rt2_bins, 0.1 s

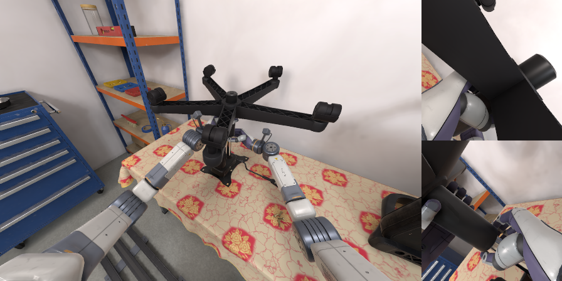R 727 10 899, -2 99 -12, 100 3 6, 32, tips 15 23 124, 21 70 125, 4 70 125, -12 69 122, -27 71 109. L 723 -11 1012, 32 -95 5, -95 -32 -4, 46, tips 15 -18 124, 21 -77 126, 4 -80 125, -12 -78 122, -27 -81 109. Base. Head 8 38. Camera 135 12 1326, 78 11 -62, 14 -99 0

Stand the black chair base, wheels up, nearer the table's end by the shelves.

0 128 128 128 128 128 128 190 128 129 128 128 127 128 128 127 128 128 127 128 128 126 128 128 128 128 128 128 128 135 128 128 128 128 129 128 128 129 128 128 130 128 128 129 128 128 128 128 128 128
